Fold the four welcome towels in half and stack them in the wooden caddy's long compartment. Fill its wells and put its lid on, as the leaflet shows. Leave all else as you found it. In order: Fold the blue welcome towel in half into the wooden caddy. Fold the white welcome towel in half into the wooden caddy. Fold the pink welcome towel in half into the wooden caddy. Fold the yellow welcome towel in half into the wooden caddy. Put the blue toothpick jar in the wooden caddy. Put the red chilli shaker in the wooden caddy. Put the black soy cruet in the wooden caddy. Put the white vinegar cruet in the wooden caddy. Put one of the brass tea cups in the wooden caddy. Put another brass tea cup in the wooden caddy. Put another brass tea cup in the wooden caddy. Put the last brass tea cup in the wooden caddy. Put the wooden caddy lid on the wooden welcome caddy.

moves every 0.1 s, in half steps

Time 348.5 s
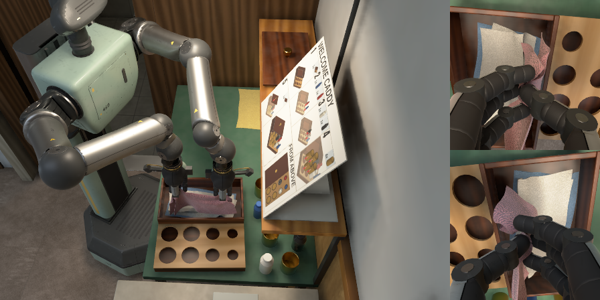C552 R455777421500600501500499600000t500496643i523498643m500512648r477503644e402678374 L494776418500600500501500400000t500504643i523500642m500488648r477501644e471688488

hold
hold
hold
hold
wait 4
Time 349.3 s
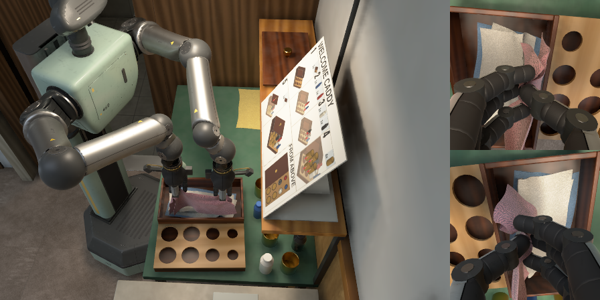C552 R455777420500600501500499600000t500496643i523498643m500512648r477503644e402678374 L494776418500600500501500400000t500504643i523500642m500488648r477501644e471688488

R499494503 L499496503
R498488501 L499490503
R499484498 L500486500
R499482496 L499484498
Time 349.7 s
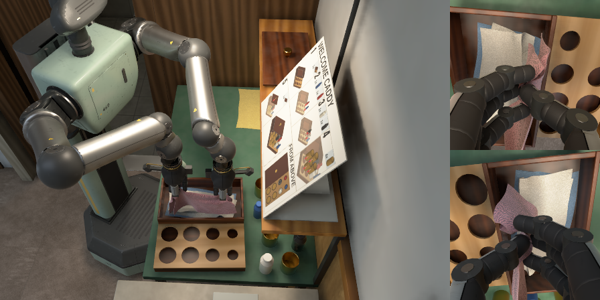C552 R455774420500600501500499600000t500496643i523498643m500512648r477503644e401678374 L494774418500600500501500400000t500504643i523500642m500488648r477501644e470687488

R499480496 L499484496
R500482494 L498484494
R499486492 L500488494503500501500
R498492490 L499492492
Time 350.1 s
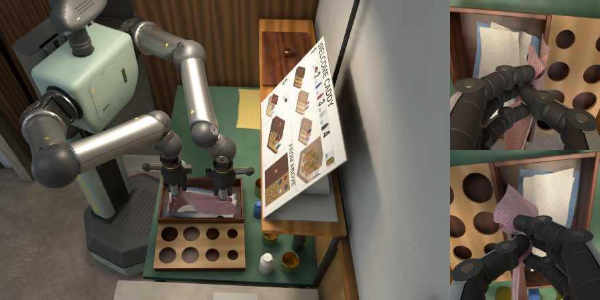C552 R455771418500600501499499600000t500496643i523498643m500512648r477503644e399676374 L495771416500600502501502400000t500504643i523500642m500488648r477501644e467687485

R500496487 L498498488e474506478
R500502487 L500504487e478506482
R500506494 L500506494e486512486
R497510499 L498510501
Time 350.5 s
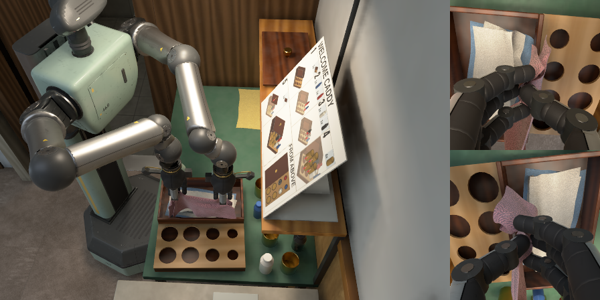C552 R455772415500600501500499600000t500496643i523498643m500512648r477503644e398677373 L495772413500600502501502400000t500504643i523500642m500488648r477501644e463688481

R500512504 L498514507
R498514507 L499516509
R499514509 L499516513
R498514511 L497514516
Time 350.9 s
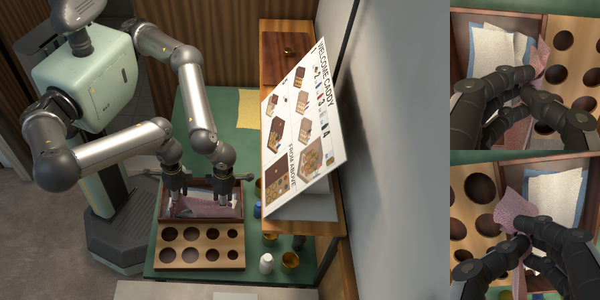C552 R455776416500600501500499600000t500496643i523498643m500512648r477503644e399679373 L495776414500600502501502400000t500504643i523500642m500488648r477501644e465689482

R499512513e514500510 L497512516
R499510515e514500510 L497512516
R499510515500498500500 L498512518
R499512513 L499512515
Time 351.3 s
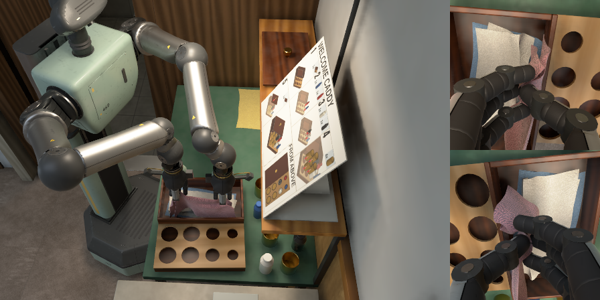C552 R455779419500600501499499600000t500496643i523498643m500512648r477503644e402679374 L494779417500600502501502400000t500504643i523500642m500488648r477501644e468689485

R498510511 L499512515
R498510511 L497512514
R499510513 L499512515
R499510513 L499512515
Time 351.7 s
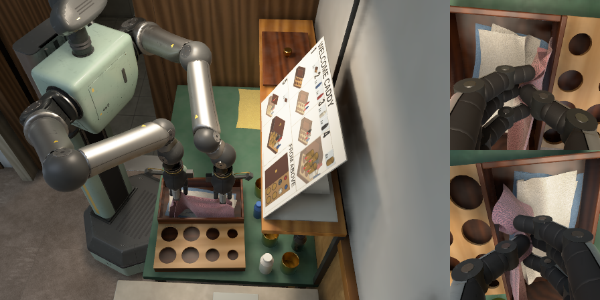C552 R455781421500600501499499600000t500496643i523498643m500512648r477503644e404680374 L494782420500600502501502400000t500504643i523500642m500488648r477501644e471690488

R499512513 L499512515
R499512513 L499512515e514516510
R499512513 L499512515
R500512513 L499512515
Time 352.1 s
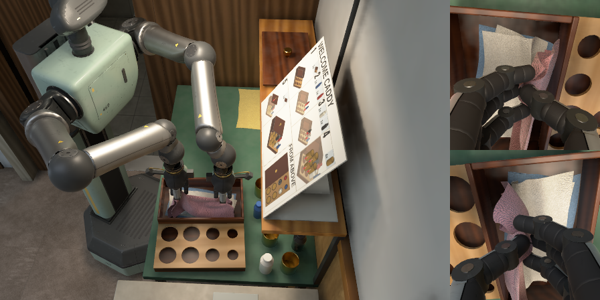C552 R455784423500600501499499600000t500496643i523498643m500512648r477503644e406682375 L494785422500600502501502400000t500504643i523500642m500488648r477501644e474692490

R499512513 L499510515
R499510513 L497512516
R498510511 L497510514
R498508511 L500508513
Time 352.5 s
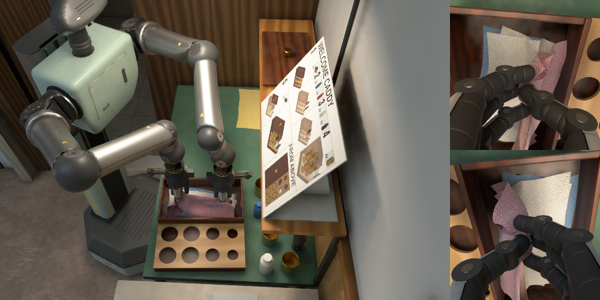C552 R455787425500600501499499600000t500496643i523498643m500512648r477503644e408684376 L494788425500600502501502400000t500504643i523500642m500488648r477501644e477693493

R499506509 L500506511
R498504507 L499504509
R498502505
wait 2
R500500504 L500500504
